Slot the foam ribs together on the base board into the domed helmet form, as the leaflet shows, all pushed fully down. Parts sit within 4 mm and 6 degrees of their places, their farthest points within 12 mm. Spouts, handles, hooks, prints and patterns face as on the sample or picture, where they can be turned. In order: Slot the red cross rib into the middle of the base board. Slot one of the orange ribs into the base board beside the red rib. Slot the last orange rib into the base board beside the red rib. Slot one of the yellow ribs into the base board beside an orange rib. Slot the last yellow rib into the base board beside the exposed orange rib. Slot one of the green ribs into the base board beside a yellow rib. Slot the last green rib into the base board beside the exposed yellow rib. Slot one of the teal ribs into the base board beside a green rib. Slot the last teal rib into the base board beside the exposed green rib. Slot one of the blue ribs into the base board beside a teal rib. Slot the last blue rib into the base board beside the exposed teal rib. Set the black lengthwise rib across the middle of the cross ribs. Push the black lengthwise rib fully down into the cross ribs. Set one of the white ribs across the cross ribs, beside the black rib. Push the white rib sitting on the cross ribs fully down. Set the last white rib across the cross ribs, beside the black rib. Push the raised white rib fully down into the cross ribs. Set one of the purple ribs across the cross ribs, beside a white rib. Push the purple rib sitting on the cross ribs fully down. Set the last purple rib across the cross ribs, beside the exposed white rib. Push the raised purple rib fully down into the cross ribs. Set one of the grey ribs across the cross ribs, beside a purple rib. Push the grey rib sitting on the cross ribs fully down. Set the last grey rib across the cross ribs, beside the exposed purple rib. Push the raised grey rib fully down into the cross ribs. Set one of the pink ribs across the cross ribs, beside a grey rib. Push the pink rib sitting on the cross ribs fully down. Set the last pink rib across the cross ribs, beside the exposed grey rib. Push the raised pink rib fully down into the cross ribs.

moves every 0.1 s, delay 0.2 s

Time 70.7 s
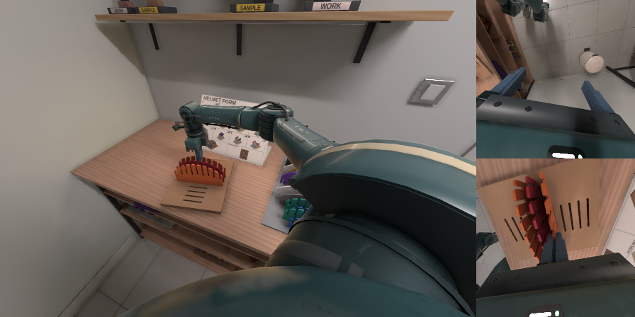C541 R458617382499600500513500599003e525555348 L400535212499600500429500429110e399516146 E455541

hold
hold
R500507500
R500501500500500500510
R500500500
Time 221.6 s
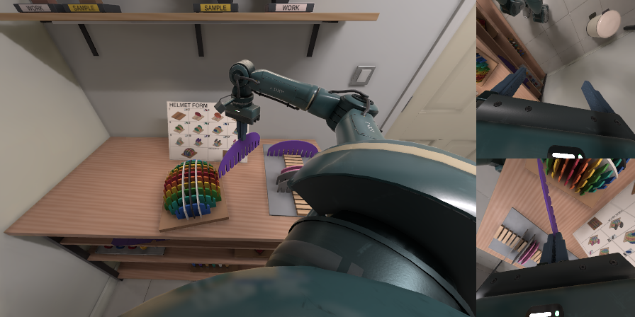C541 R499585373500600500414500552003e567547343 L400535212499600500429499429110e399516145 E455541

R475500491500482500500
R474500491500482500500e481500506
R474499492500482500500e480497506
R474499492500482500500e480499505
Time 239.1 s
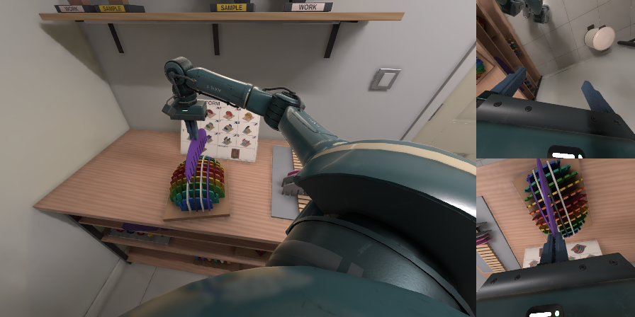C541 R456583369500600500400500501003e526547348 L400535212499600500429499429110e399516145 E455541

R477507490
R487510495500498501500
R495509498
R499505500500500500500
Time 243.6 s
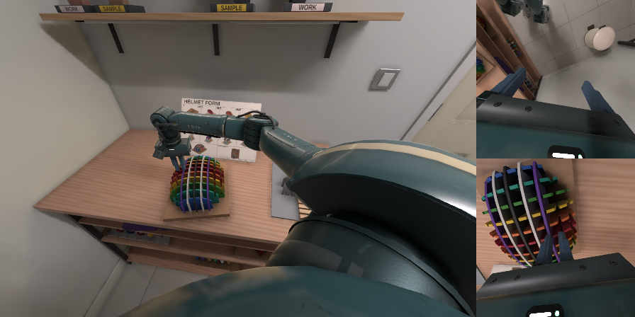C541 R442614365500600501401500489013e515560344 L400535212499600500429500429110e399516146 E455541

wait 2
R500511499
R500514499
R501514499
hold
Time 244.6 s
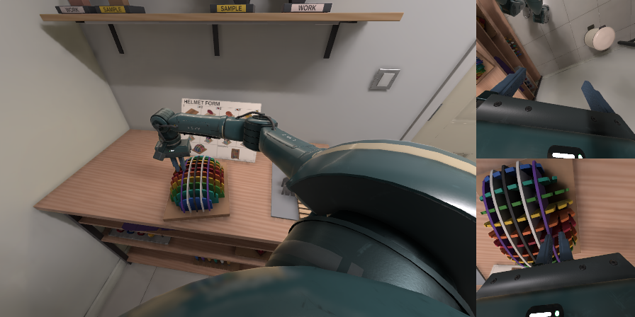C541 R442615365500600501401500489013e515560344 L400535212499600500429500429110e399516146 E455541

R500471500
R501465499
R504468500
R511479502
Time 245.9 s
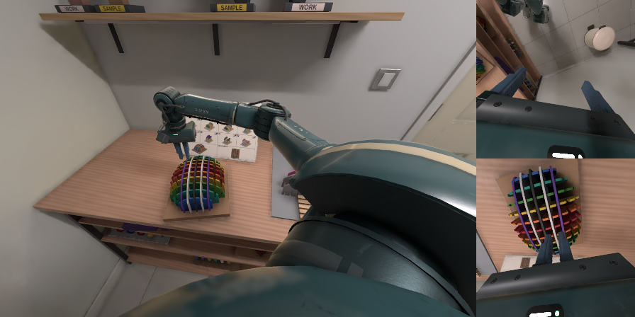C541 R449600365500600501401500489013e523554347 L400535212499600500429499429110e399516145 E455541

R490513498
R489514498
R489515499
R490515499499499500500
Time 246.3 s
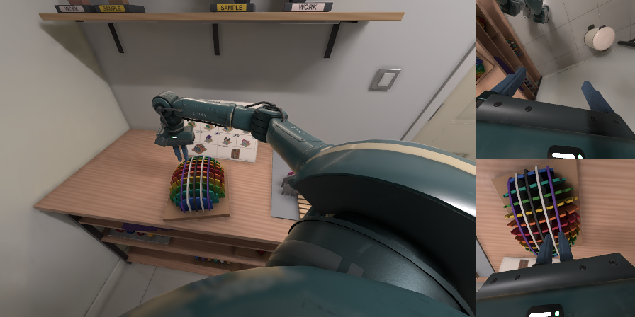C541 R446604365500600501401500489013e519556346 L400535212499600500429499429110e399516145 E455541

R493514499
R496514499500500500500
R498515500
R499515500
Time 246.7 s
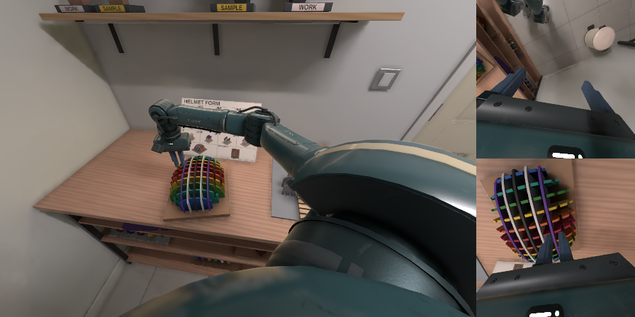C541 R443610364500600500401500488013e516558344 L400535212499600500429499429110e399516145 E455541

R499514500
R500513500
R500514499
hold
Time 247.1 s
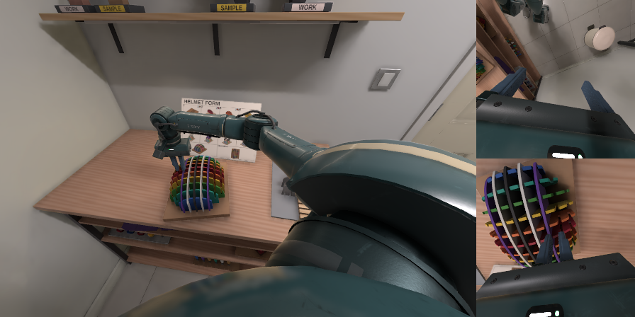C541 R442615365500600501401500489014e515560344 L400535212499600500429500429110e399516146 E455541

hold
hold
R501502500
R502492500
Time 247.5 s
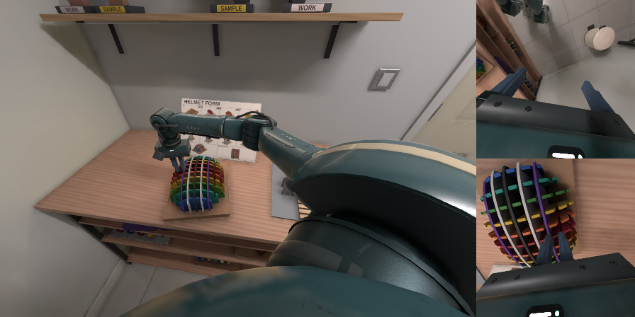C541 R442616365500600501401500489013e515560344 L400535212499600500429500429110e399516146 E455541

R510480499500502501500
R520472498500504501500
R533481497500510500500
R540493497499516500500
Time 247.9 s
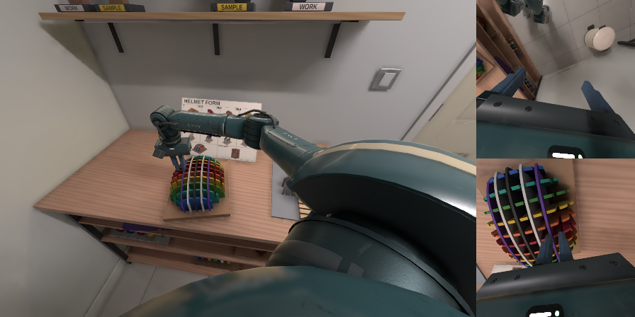C541 R445610364500600501400500491013e521558346 L400535212499600500429500429110e399516145 E455541

R544500497499519500500
R544500496500519500500
R545500496500519500500
R545500496499519500500
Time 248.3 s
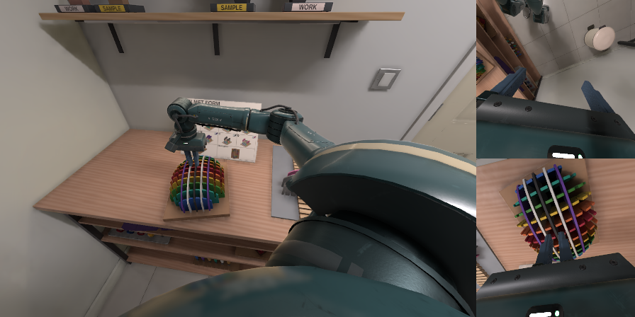C541 R462607363499600500401499514013e539557348 L400535212499600500429500429110e399516145 E455541

R544500496499519500500
R544500496500519500500
R545499496500519500500
R545499497499519500500
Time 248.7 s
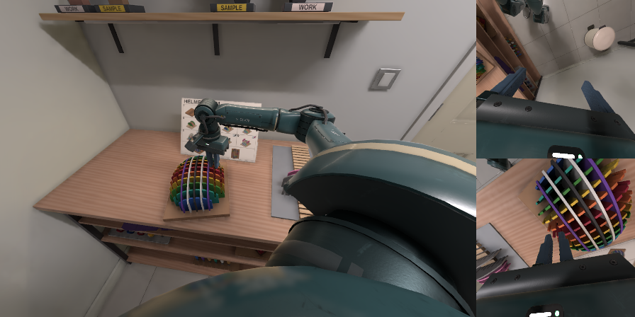C541 R481607361499600500409499541013e558556345 L400535212499600500429500429110e399516145 E455541

R544500497499519500500
R545500496500519500500
R544500496500519500500
R544500496499519500500
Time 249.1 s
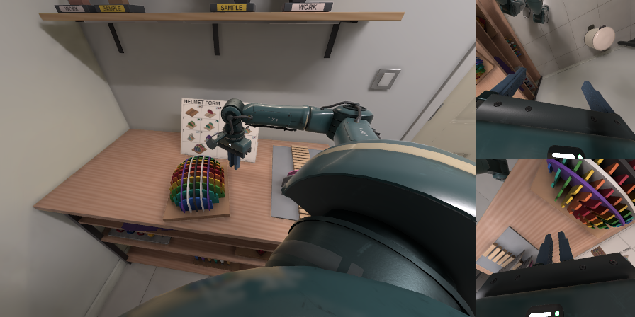C541 R501607360499600500424499565013e577550338 L400535212499600500429500429110e399516145 E455541

R545500497499519500500
R545499496500519500500
R545499496500519499500
R545499496500519499500
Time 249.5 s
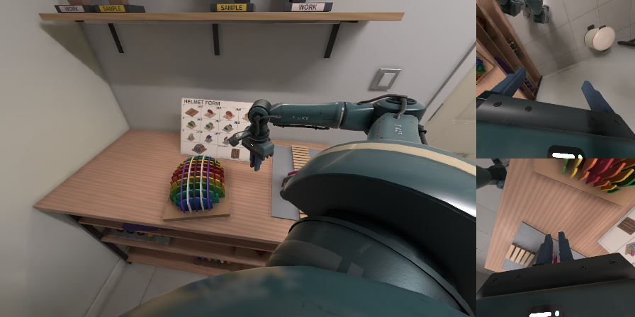C541 R520607358498600499446500584013e591541328 L400535212499600500429500429110e399516145 E455541

R544500496500518500500
R545500496500519500500e520480469
R545500496499519500500e518484469
R545500497500519500500
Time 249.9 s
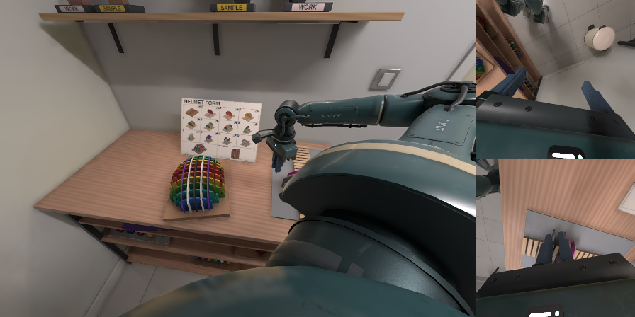C541 R539607357498600500471500596013e601531315 L400535212499600500429500429110e399516145 E455541

R546500496500519500500
R546500496500519500500
R544503496500516500500
R540508496500513500500
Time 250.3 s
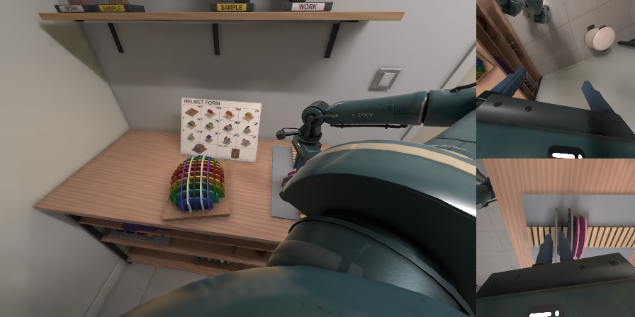C541 R560607355498600500503500600013e607524302 L400535212499600500429500429110e399516145 E455541

R528517497500507499500
R513523499
R503518500e500507506
R501510500500500500500
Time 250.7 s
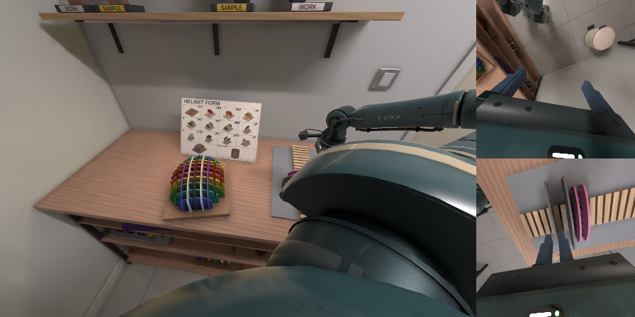C541 R572612354498600500515501599013e608522298 L400535212499600500429500429110e399516145 E455541

R500504500
R500502500
R500501500
hold
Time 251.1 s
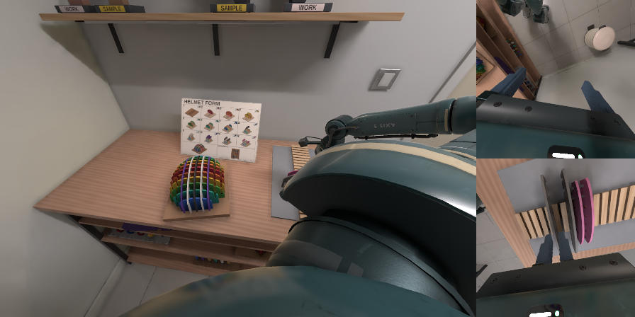C541 R572617354498600500515501599013e608523299 L400535212499600500429499429110e399516145 E455541

hold
R499504498
R498507497499501500500
R499510498
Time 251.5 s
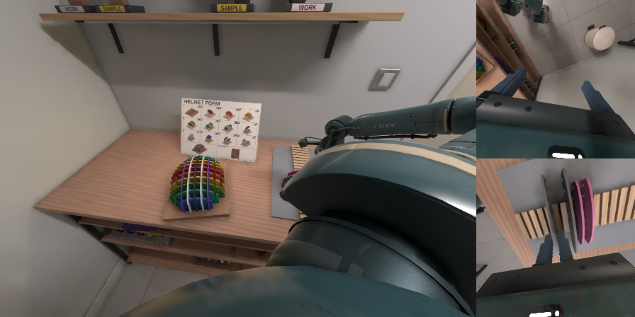C541 R572618353498600500515501599013e608523299 L400535212499600500429500429110e399516145 E455541

R500511499
R500512499
R500511500
R500508500
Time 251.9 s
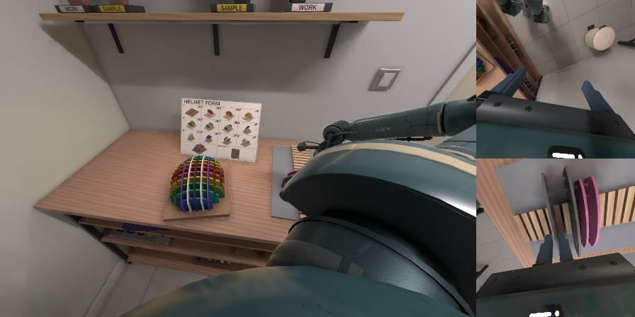C541 R572622353498600499516501599013e607524301 L400535212499600500429500429110e399516145 E455541

R500505500
R500503500
hold
hold
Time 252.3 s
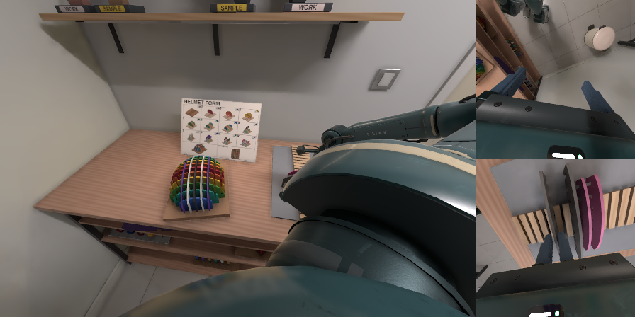C541 R572625353498600499516502599013e607525303 L400535212499600500429500429110e399516145 E455541

R500500500500500500487
hold
hold
hold
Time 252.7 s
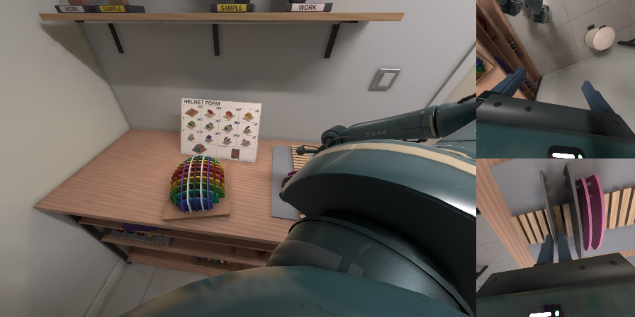C541 R572625353498600499516502599005e607525303 L400535212499600500429499429110e399516145 E455541

hold
hold
R500493500
R499485500
R495476501
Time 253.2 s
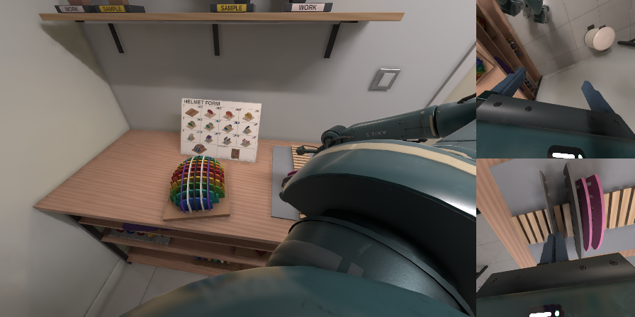C541 R572623353498600499516501599003e607525302 L400535212499600500429499429110e399516145 E455541

R488468502
R477463504e502499495
R468462505
R463460507
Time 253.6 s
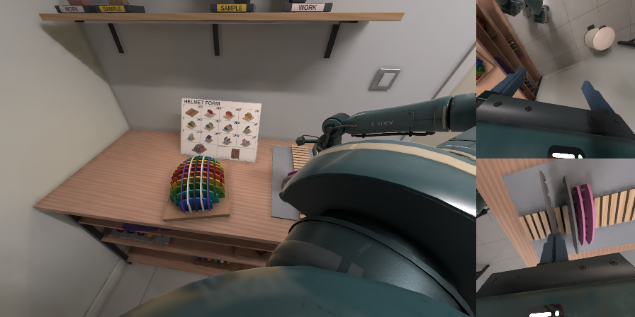C541 R565609354498600499516501599003e608523299 L400535212499600500429499429110e399516145 E455541

R463461507
R460465506
R459471506500499501500
R461481505500494501500
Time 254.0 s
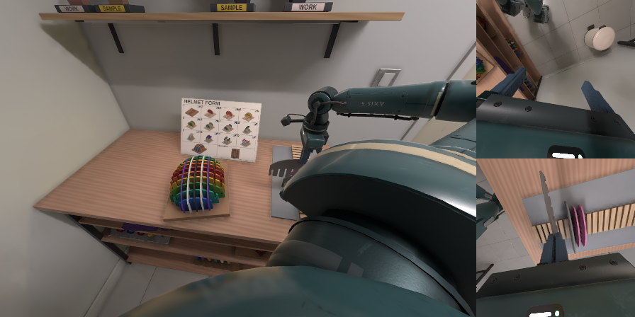C541 R551594356499600499516501599003e605525306 L400535212499600500429499429110e399516145 E455541

R463490504500488500500
R464496503500484500500
R464499503500482500500
R465501502500482500500
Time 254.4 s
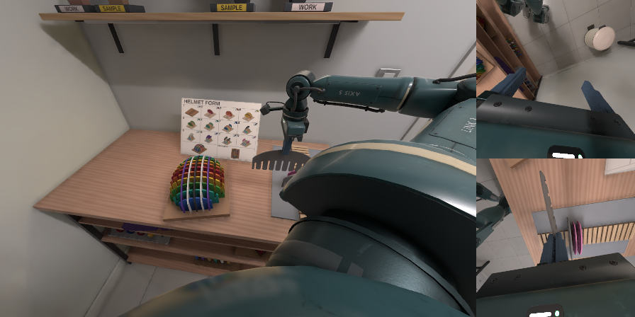C541 R535588358499600499501501600003e599532317 L400535212499600500429499429110e399516145 E455541

R465501502500482500500
R465501503500482501500
R465501503500482501500
R464501502500481500500
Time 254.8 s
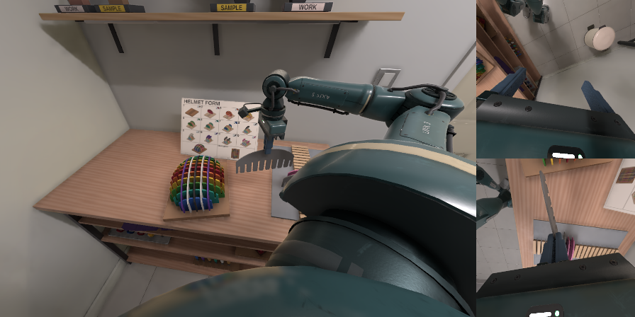C541 R521588359499600499474501597003e590540329 L400535212499600500429499429110e399516145 E455541

R464500502501481500500
R464500502501481500500e467515520
R465501502500482500500e469511517
R466501503500482500500
